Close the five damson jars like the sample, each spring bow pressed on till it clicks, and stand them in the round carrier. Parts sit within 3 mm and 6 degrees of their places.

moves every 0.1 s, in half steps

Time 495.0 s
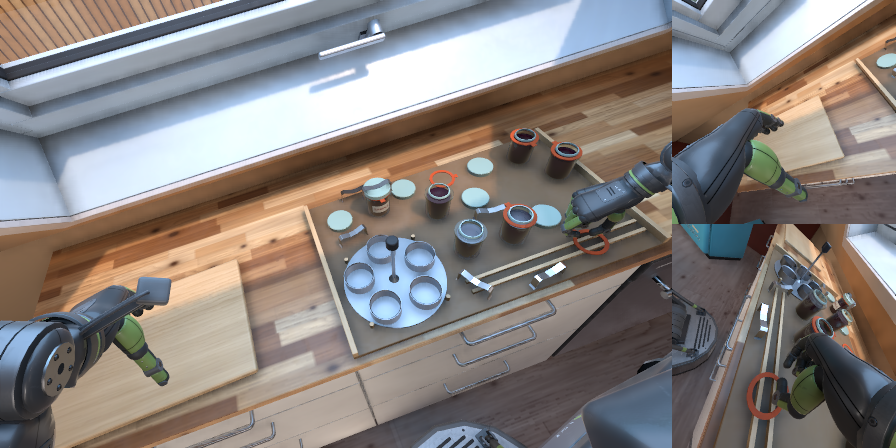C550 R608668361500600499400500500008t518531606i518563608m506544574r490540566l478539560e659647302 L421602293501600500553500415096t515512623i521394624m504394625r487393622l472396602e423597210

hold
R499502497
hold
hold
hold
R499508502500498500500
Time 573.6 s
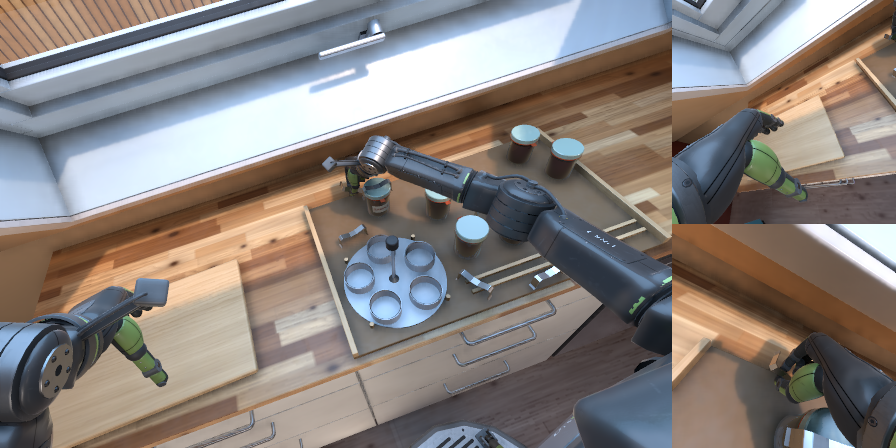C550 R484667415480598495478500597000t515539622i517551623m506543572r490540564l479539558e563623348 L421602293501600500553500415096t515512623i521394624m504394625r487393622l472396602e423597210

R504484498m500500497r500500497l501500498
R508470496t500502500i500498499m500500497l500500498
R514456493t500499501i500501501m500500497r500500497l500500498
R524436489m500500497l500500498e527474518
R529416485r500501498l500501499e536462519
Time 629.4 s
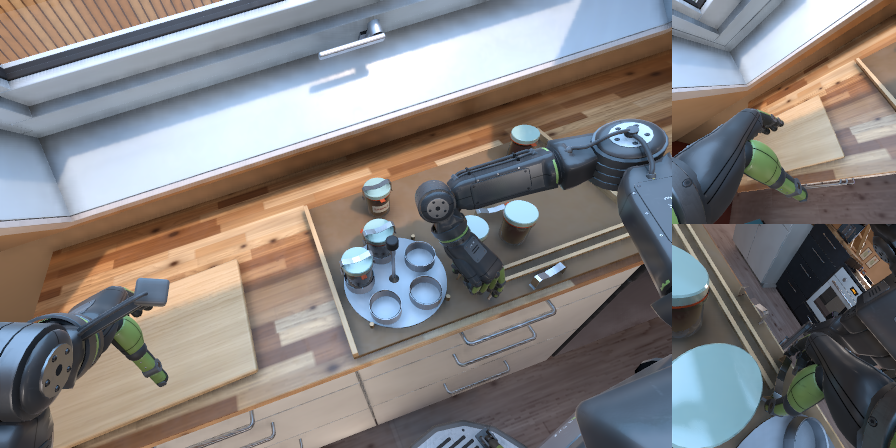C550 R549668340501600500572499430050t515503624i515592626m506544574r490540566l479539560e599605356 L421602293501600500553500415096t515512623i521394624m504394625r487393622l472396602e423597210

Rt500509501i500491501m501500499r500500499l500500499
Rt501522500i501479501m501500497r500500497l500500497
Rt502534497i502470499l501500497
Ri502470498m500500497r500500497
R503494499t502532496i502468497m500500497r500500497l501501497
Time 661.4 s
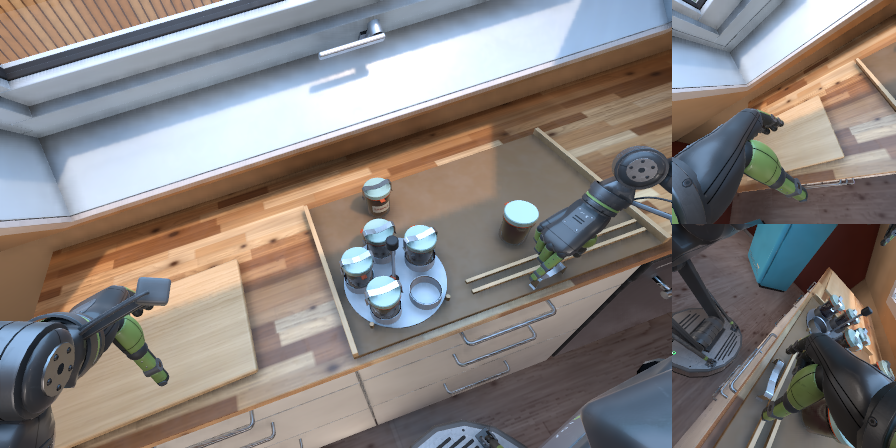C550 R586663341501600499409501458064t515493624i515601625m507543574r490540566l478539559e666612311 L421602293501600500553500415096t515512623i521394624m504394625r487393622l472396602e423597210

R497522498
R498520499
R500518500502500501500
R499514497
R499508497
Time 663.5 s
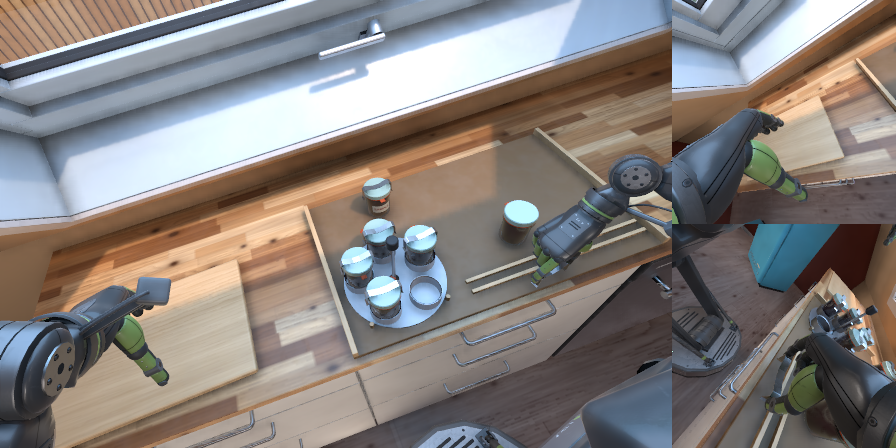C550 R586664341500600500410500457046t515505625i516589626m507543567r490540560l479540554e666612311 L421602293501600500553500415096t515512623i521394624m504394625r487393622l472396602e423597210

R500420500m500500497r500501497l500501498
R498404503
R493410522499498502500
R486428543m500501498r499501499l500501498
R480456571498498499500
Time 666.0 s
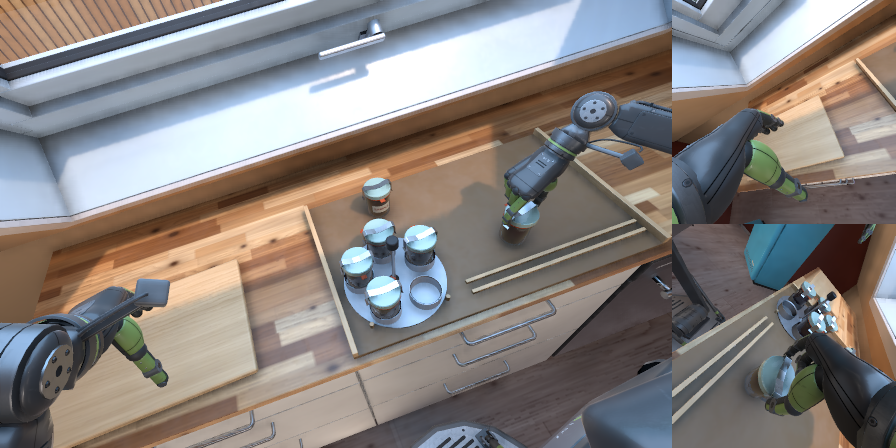C550 R577653370497600503411499454048t514504625i515589626m507545562r490543556l478542551e651607332 L421602293501600500553500415096t515512623i521394624m504394625r487393622l472396602e423597210

R503530499t502533496
R504526501
R504510501
R504494501
R504482501
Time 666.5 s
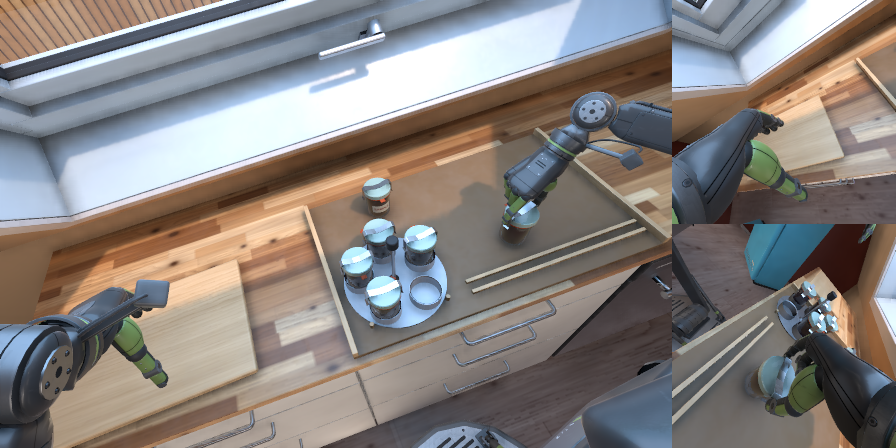C550 R577653370498600503411499454048t514504624i515588626m507545562r490543556l478542551e651607332 L421602293501600500553500415096t515512623i521394624m504394625r487393622l472396602e423597210

R503472499500500500500
R501474496
hold
R501490496
hold
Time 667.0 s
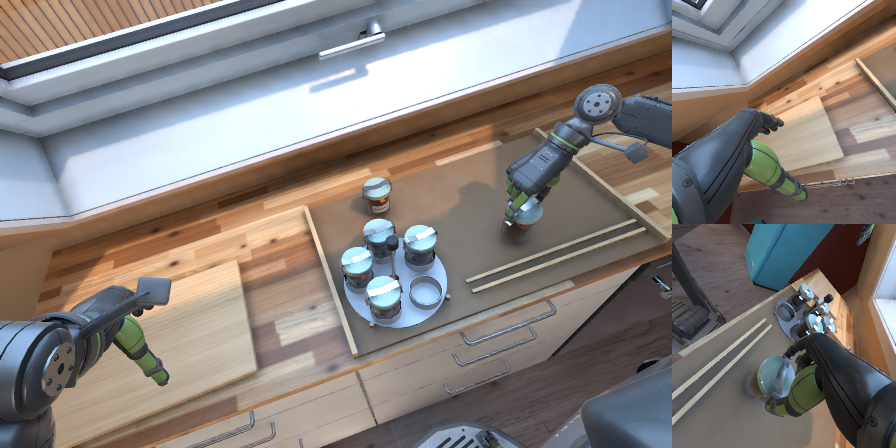C550 R578650370498600503411499454048t514504624i516588626m507545562r490543556l478542551e652606332 L421602293501600500553500415096t515512623i521394624m504394625r487393622l472396602e423597210

hold
hold
hold
hold
R491476492
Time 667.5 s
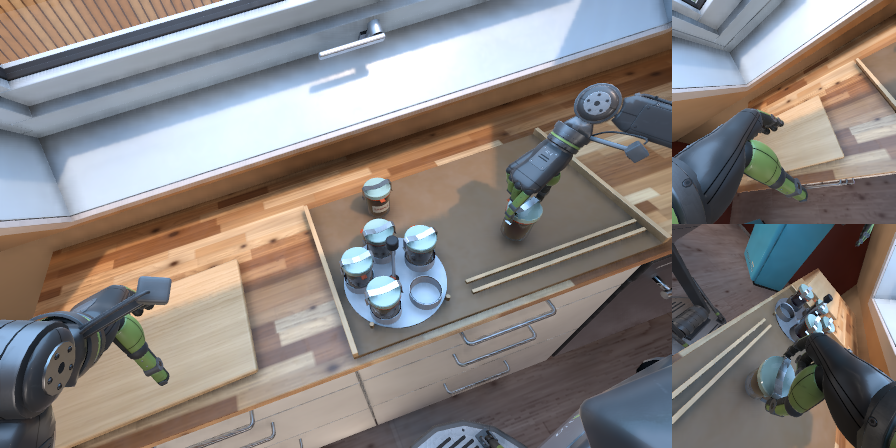C550 R578649371498600502411499454048t514504624i516588626m507545562r490543556l478542551e651606332 L421602293501600500553500415096t515512623i521394624m504394625r487393622l472396602e423597210

R478458486500502500500
R453458469500504500500
R427470454501508498500e483486515
R410484443501508498500e477482521
R403490441500508500500e467484528
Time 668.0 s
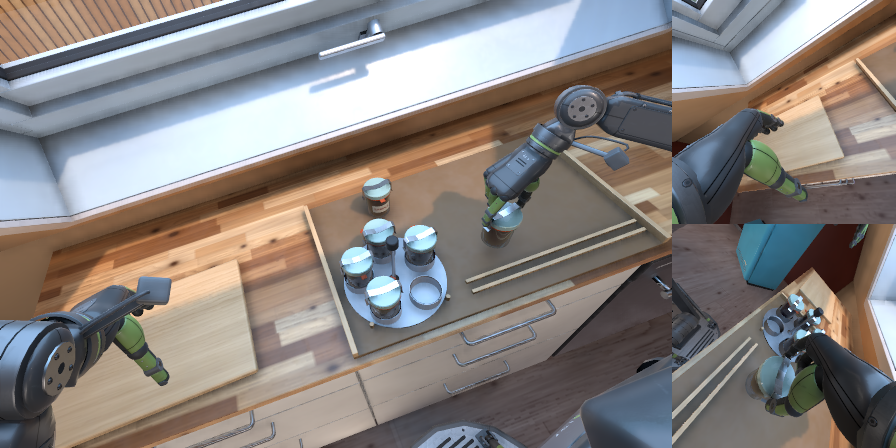C550 R561642361499600503409501459048t514504624i516588626m507545562r490543556l478542551e647603335 L421602293501600500553500415096t515512623i521394624m504394625r487393622l472396602e423597210

R401494440500508500500e456480534
R402496438500508500500
R404496439502510501500
R405496440502510501500t504534496
R407494441500508500500e424472536
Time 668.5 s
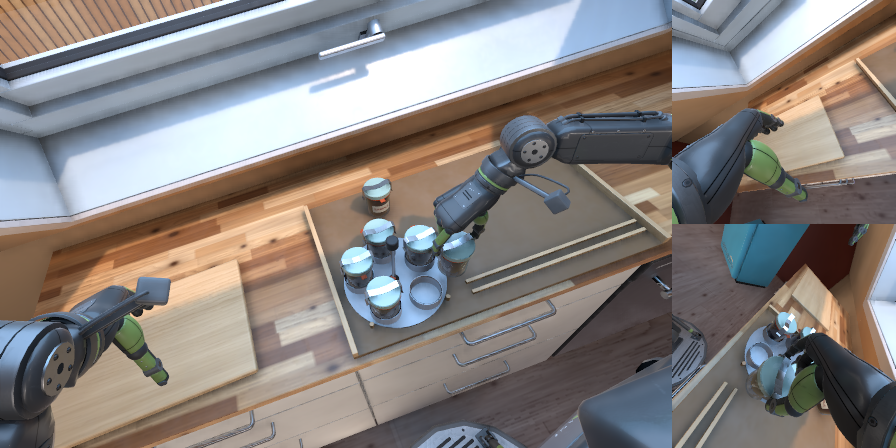C550 R534642345501600504406502466048t514504624i516588626m507545562r490543556l478542551e633598345 L421602293501600500553500415096t515512623i521394624m504394625r487393622l472396602e423597210

R412494444499506502500e423468530
R432494458499506502500
R457496471
R481496485502502501500
R496496495502502501500
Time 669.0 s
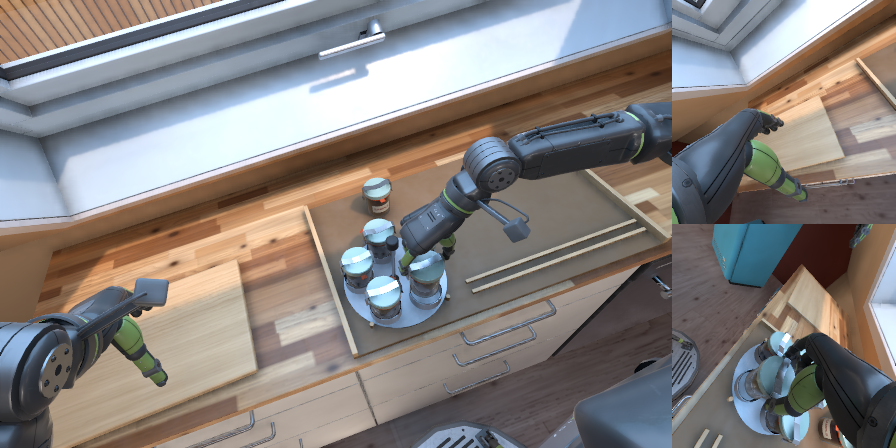C550 R521642337501600504405502470048t516504624i516588626m507545562r490543556l478542551e618592351 L421602293501600500553500415096t515512623i521394624m504394625r487393622l472396602e423597210

hold
hold
hold
R503496499t501533496
hold
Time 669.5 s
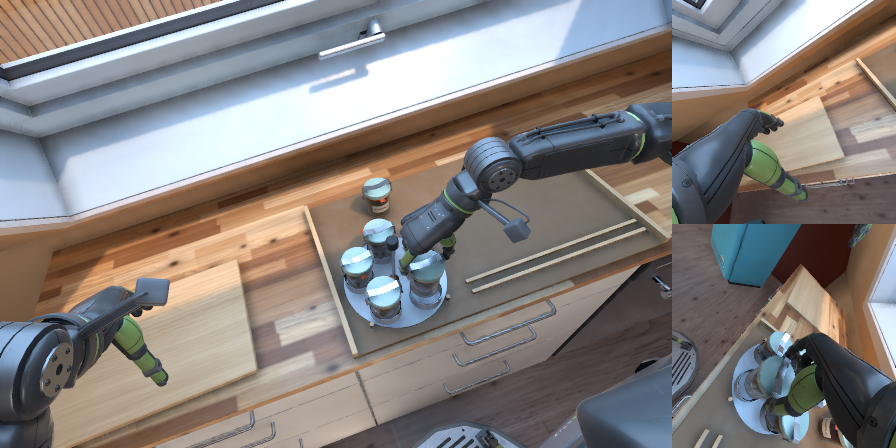C550 R521642337501600504405502470048t515504624i516588626m507545562r490543556l478542551e618592351 L421602293501600500553500415096t515512623i521394624m504394625r487393622l472396602e423597210

R506496499
hold
hold
hold
R504504498
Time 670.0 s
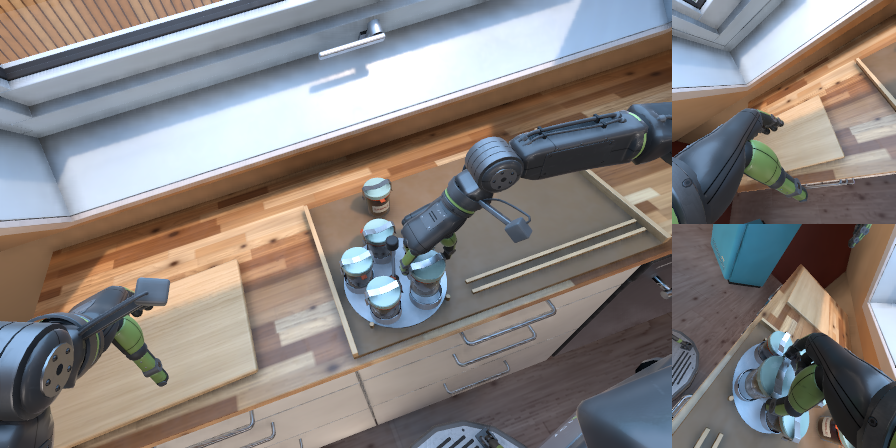C550 R521642337501600504405502470048t515504624i516588626m507545562r490543556l478542551e618592351 L421602293501600500553500415096t515512623i521394624m504394625r487393622l472396602e423597210

R507514497
R508518498499500502500
R506518499
R504522501
R503526499
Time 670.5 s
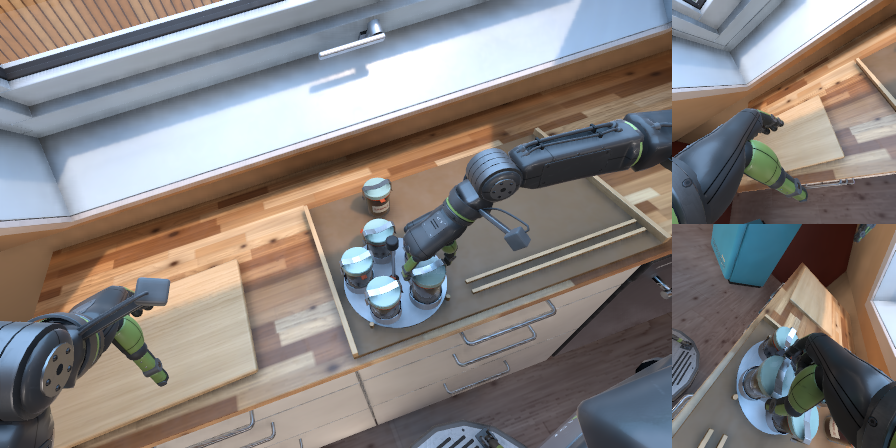C550 R522649337500600503405501470048t515504624i516588626m507545562r490543556l478542551e619595351 L421602293501600500553500415096t515512623i521394624m504394625r487393622l472396602e423597210

R503526499
R504518498
R503508499
hold
R501500498
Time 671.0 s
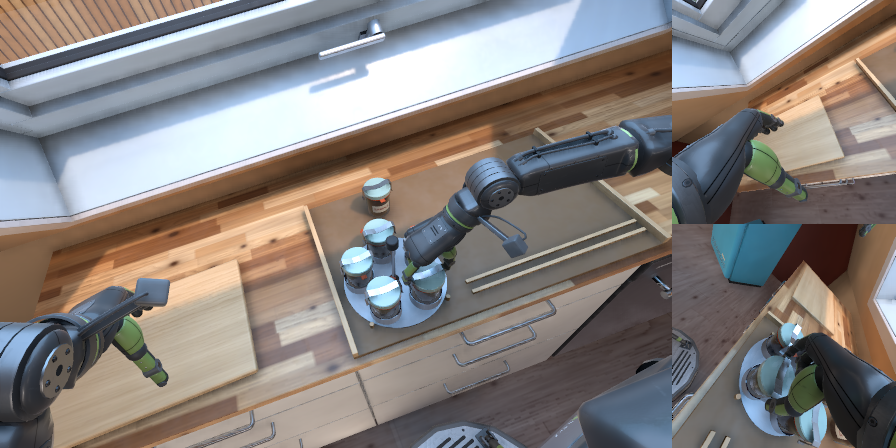C550 R522652337500600503405501470048t515504624i516588626m507545562r490543556l478542551e620597351 L421602293501600500553500415096t515512623i521394624m504394625r487393622l472396602e423597210

hold
R503502499t502525498i501476498
R503504499t500509500i500492500
Rt500499500i500501500
Rt500497500i500503500
Rt500496500i500504500
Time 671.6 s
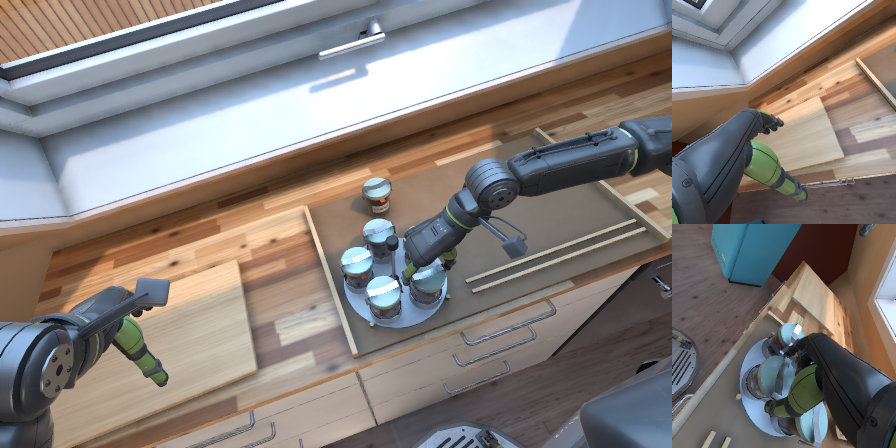C550 R522653337500600503405501470052t515501624i516590625m507545562r490543556l478542551e619598351 L421602293501600500553500415096t515512623i521394624m504394625r487393622l472396602e423597210

hold
Rm500500501r500499501l500500501
Ri500501500m500499505r500498504l500499504
Rm500498507r500499504l500499503
Rm500499507r500499503
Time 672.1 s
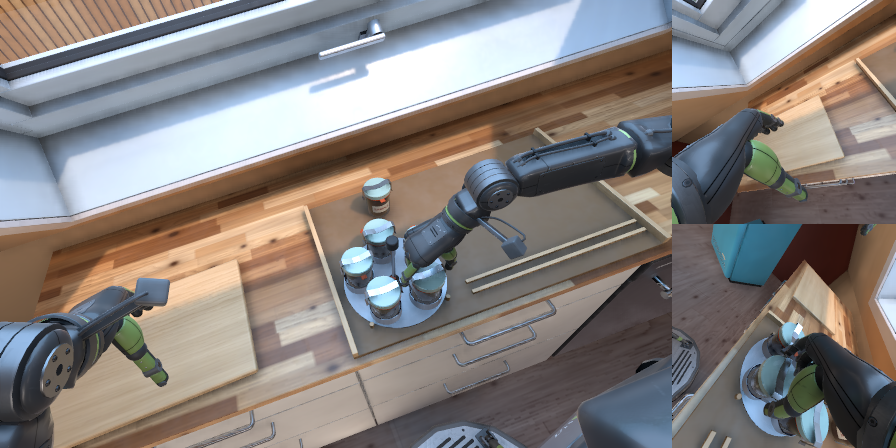C550 R522653337500600503405501470055t515498624i516593626m507544568r490541559l478541554e619598351 L421602293501600500553500415096t515512623i521394624m504394625r487393622l472396602e423597210

Rt500501500m500500506r500500502l501498503
Rm500500504r500500502l501499503
R501492498i499501500m500500503r500500502
R501472498r500500502l500500502e499482497
R501446498r500500502
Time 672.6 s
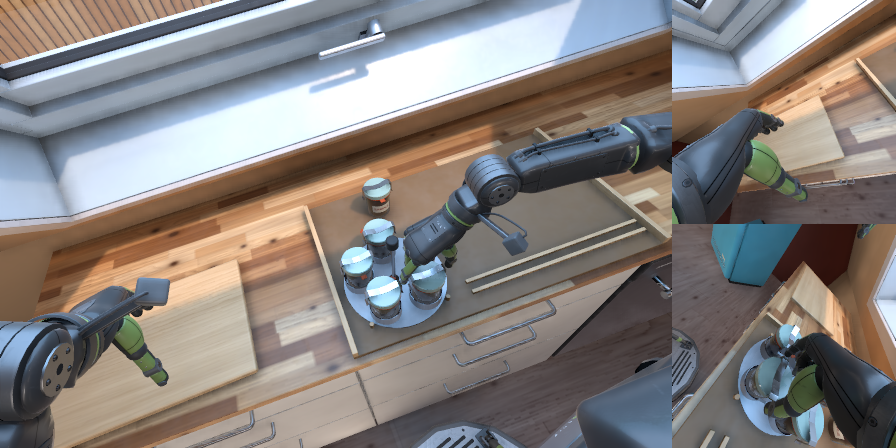C550 R522649337500600503405501470055t515499624i515595625m507544573r490541562l478539557e619596351 L421602293501600500553500415096t515512623i521394624m504394625r487393622l472396602e423597210

R503420495m500500501r500500502l500500502
R505402492r500500502
R508392484r500500502l501500502e498456489
R509392475e499454487
R515406459r500499501e502460487
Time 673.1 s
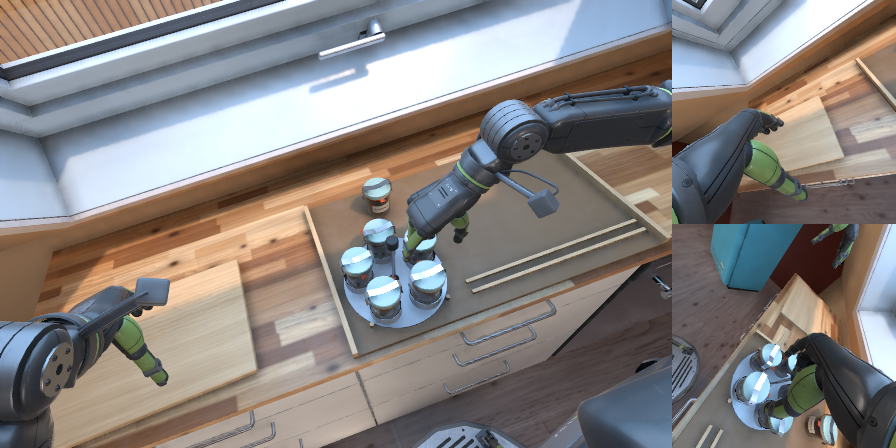C550 R523623333500600504405501470055t515499624i515595625m507544574r490541565l479539559e620586348 L421602293501600500553500415096t515512623i521394624m504394625r487393622l472396602e423597210

R518426447r500499501e504466486
R518456447e505476489
R517482456e507486493
R510496473
hold
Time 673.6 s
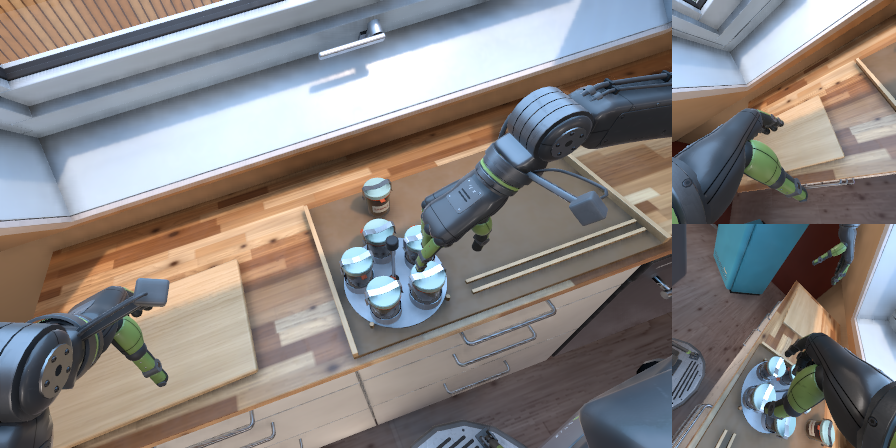C550 R527615322500600504405501470055t515499624i515595625m507544574r490540566l479539560e622580346 L421602293501600500553500415096t515512623i521394624m504394625r487393622l472396602e423597210

hold
hold
R503498499
hold
hold
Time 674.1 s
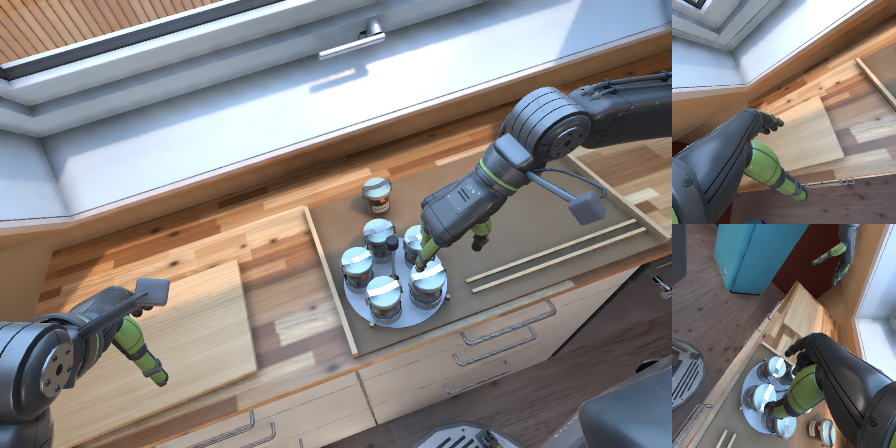C550 R527615323500600504405501470055t515499624i515595625m507544574r490540566l479539560e621580346 L421602293501600500553500415096t515512623i521394624m504394625r487393622l472396602e423597210

hold
R503498499
hold
hold
hold
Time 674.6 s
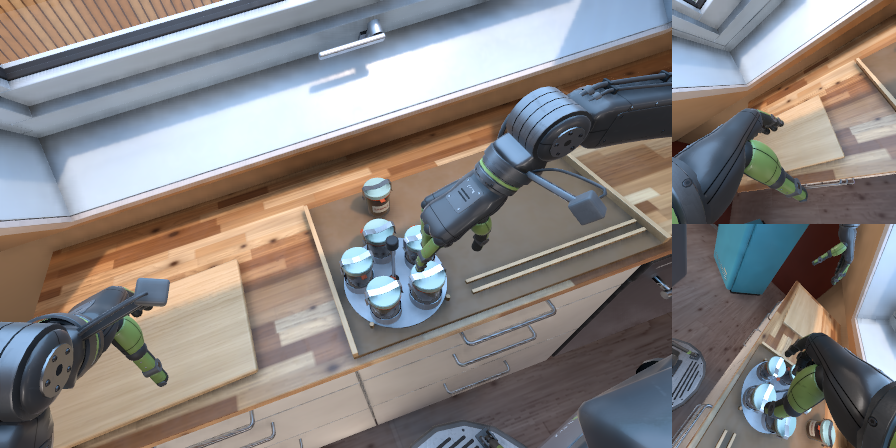C550 R527615323500600504405501470055t515499624i515595625m507544574r490540566l479539560e621580346 L421602293501600500553500415096t515512623i521394624m504394625r487393622l472396602e423597210

done
